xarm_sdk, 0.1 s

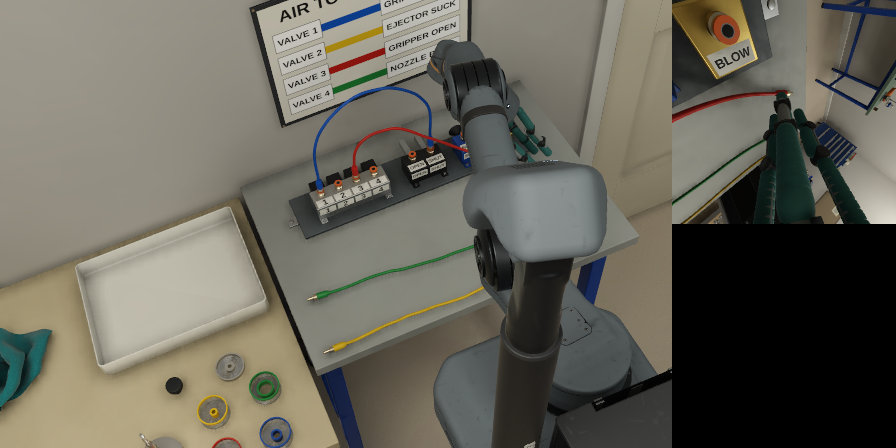R 594 -248 62, -31 -49 -81, 53 -80 28, 28. Base. Camera -339 367 1403, 57 -11 -81, -35 -93 -13
arm.set_servo_cartesian([593.9, -247.8, 62.3, 160.9, 30.5, 23.2])
arm.set_gripper_position(187)
base.move(0.0, 0.0, 0.0)

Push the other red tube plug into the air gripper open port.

arm.set_servo_cartesian([594.7, -247.8, 61.3, 160.7, 30.2, 23.4])
base.move(0.0, 0.1, 0.0)
